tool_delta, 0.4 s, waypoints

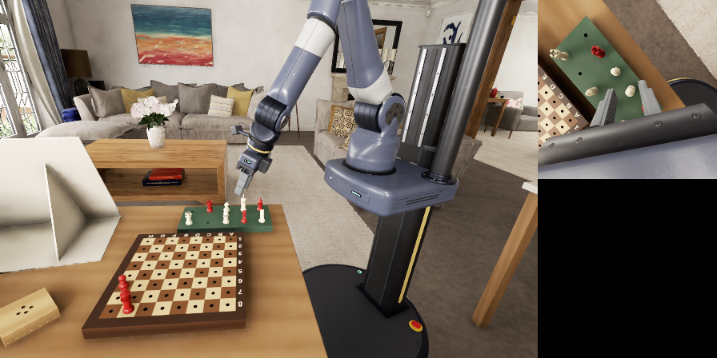R -63 312 679, -34 93 11, 30 0 95, 36. Base. Camera 1182, 1 39 92, 100 -4 0

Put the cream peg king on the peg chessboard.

R484499540501499499500 B500500500
